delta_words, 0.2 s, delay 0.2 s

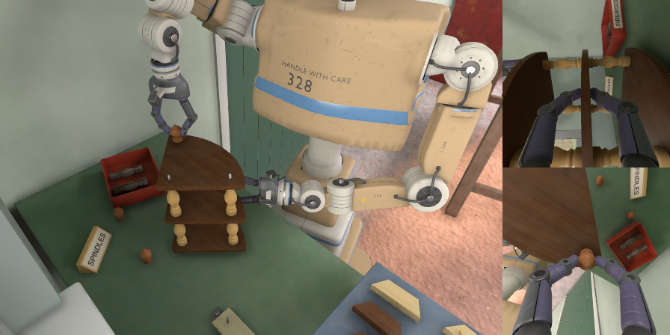R -183 505 719, 0 100 0, -97 0 25, 21, tips 0 -18 146, 0 19 146. L -76 665 679, -99 -1 11, -1 100 0, 6, tips 0 11 145, 0 -11 146. Base. Camera 802, 0 66 75, 100 0 0

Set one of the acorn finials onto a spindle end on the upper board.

R left 1 down 2 away 1 cw 53 close 15t500519492i500471487 L right 0 close 6t500482491i500526486 B500500500
